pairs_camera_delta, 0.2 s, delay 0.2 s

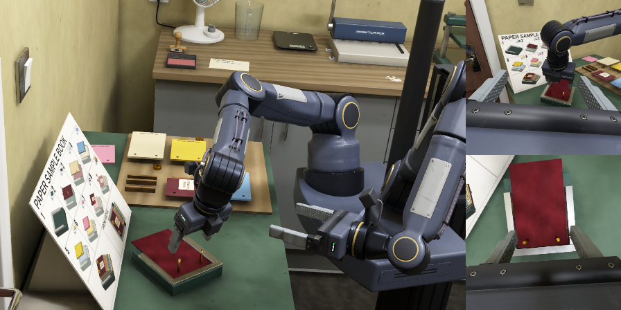R -91 184 1569, -32 67 67, 77 -23 60, 82. L 105 121 1343, -88 -22 42, 46 -27 84, 110. Base. Camera 966, 9 -89 -44

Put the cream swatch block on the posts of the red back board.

R: position x=-25 y=-50 z=+78 rotation rx=+0.1 ry=+5.4 rz=+2.7 grip=+6 | L: position x=+0 y=+0 z=+0 | base forward=+0 left=+0 turn_left=+0.0
